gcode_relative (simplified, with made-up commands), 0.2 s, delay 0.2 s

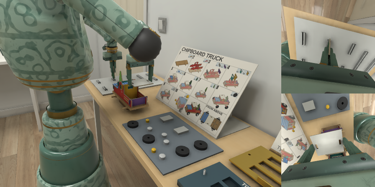R 342 -52 146, 0 0 -100, -99 -16 0, 91. L 301 384 72, 0 0 -100, 99 16 0, 4. Base. Camera 79 -873 450, 28 88 -39, 95 -31 0

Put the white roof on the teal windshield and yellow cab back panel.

T1 G91 G1 X-12.0 Y26.4 Z-2.3 A0.0 B0.0 C0.0 S80.8
T2 G91 G1 X0.0 Y0.0 Z0.0 A0.0 B0.0 C0.0 S0.0
